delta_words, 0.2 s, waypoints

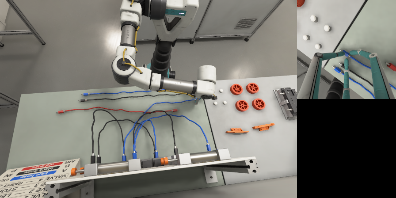R 349 884 368, 20 98 3, -96 20 -18, 22, tips 0 -14 198, 17 10 199, -16 9 200. Base. Camera 904, 6 93 37, 100 -6 0

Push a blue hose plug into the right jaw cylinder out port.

R right 2 down 8 tipaway 1 tipright 5 open 7t500489504i500500500m500500500 B500500500
